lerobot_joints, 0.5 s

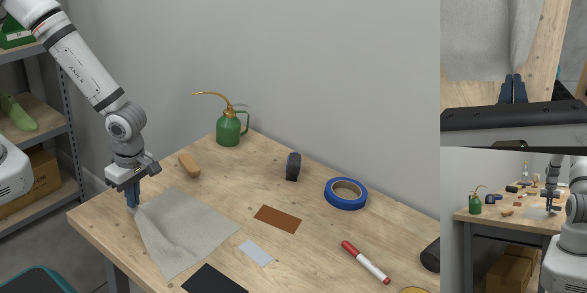R joints 68 28 113 0 39 18, 242 -448 66, 0 0 -100, -100 -9 0, 3. Torso joints 545. Camera -229 -1118 781, 63 54 -57, 67 -74 4
{"j1.pos": 67.8, "j2.pos": 27.8, "j3.pos": 112.8, "j4.pos": -0.3, "j5.pos": 39.5, "j6.pos": 17.5, "grip.pos": 2, "t1.pos": 544.8}

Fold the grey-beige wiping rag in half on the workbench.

{"j1.pos": 61.0, "j2.pos": 29.6, "j3.pos": 108.1, "j4.pos": 0.0, "j5.pos": 42.4, "j6.pos": 24.2, "grip.pos": 4, "t1.pos": 544.8}
